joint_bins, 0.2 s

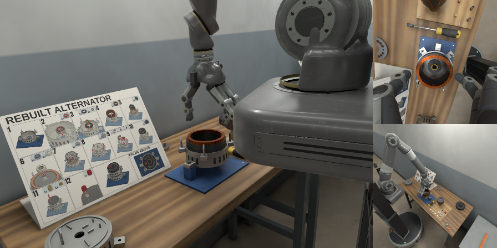R joints 12 23 -24 132 7 31 132, 382 -232 172, 0 -4 -100, -99 14 0, 107, tips 0 -71 176, 30 122 159, 0 60 178, -30 125 157. Torso joints 854. Base. Camera 21 530 433, 47 -82 -31, -88 -48 -7

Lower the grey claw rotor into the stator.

129 124 127 129 116 121 113 150 128 132 128 128 128 128 128 122 128 128 128 128 128 128 128 128
